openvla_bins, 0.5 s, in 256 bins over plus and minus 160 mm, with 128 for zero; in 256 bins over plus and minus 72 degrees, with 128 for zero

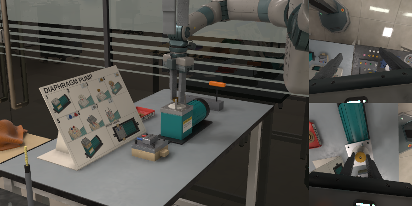R 90 -20 1685, 0 95 30, 62 24 -75, 36. L 46 -164 895, 0 95 30, -25 29 -93, 128. Base. Camera 640, 0 -96 -30

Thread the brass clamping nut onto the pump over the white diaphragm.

128 136 130 128 139 131 0 128 128 128 128 128 128 255 128 128 128
